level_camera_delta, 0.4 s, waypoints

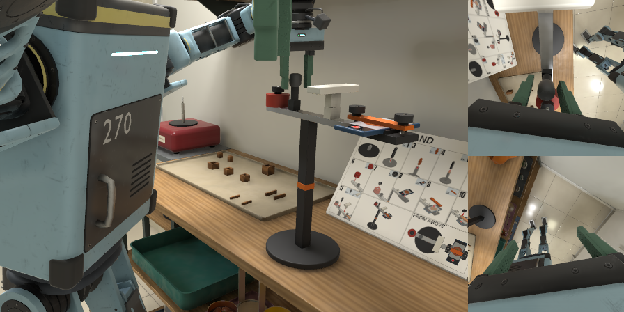R 43 5 440, 0 100 0, -23 0 -97, 110. L 144 93 938, 3 100 2, -96 3 -26, 44. Base. Camera 498, 0 27 96, 100 0 0

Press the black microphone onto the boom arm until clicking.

R500500500500500500500 L494456497500500500500 B500500500
